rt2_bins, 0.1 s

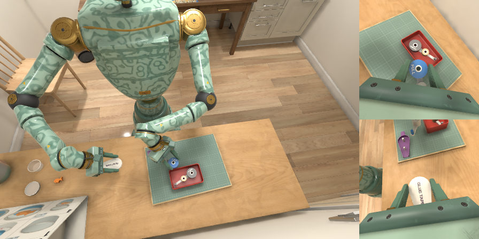R 479 -162 932, -3 61 -79, 100 6 1, 54. L 515 99 943, 42 46 -78, 73 -69 -1, 45. Base. Camera 725 76 1727, -47 9 -88, 15 99 2

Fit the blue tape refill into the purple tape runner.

0 128 128 128 128 128 128 152 123 117 126 128 128 141 174 128 128 128
